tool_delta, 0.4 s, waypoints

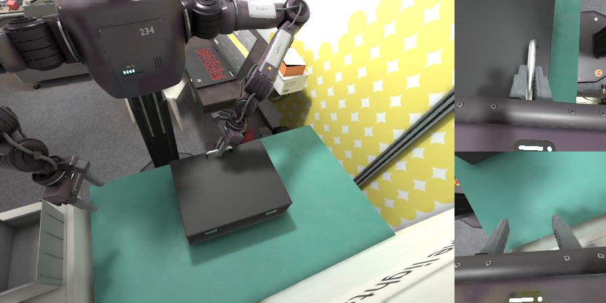R -330 587 253, 28 96 2, 6 0 -100, 62. L 6 692 489, -40 87 -30, -32 17 93, 10. Base. Camera 848, 5 82 58, 100 -6 0

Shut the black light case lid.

R500500500500500500500 L498500503500500499491 B500500500
